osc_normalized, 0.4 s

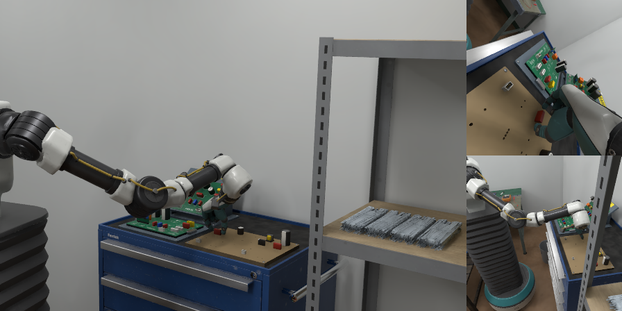R 544 -474 20, 34 -5 -94, 26 97 4, 19, tips 15 23 125, 15 72 125, 6 43 74, -10 40 66, -21 39 60. Base. Camera -1160 -1129 590, 93 33 -18, 34 -94 3

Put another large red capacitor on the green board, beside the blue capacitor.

[0.002, -0.002, -0.011, 0.003, 0.002, 0.002, 0.78, 0.001, 0.039, 0.000, 0.001, -0.032, 0.001, 0.000, 0.000, 0.000, 0.000, 0.000, 0.000, 0.000, 0.000, 0.000, 0.000, 0.000, 0.000]
